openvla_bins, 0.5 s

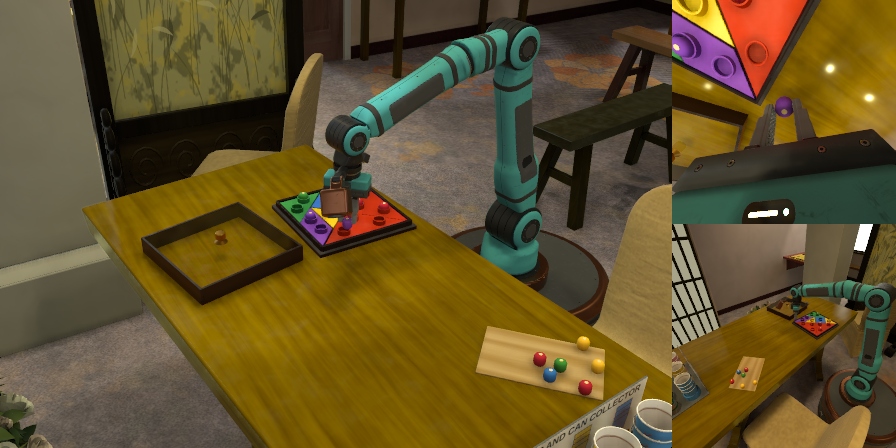R 29 -16 1835, 1 86 51, 96 14 -25, 25. Base. Camera 1041, 0 -86 -51

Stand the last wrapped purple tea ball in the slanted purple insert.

84 122 189 128 128 128 53 128 128 128
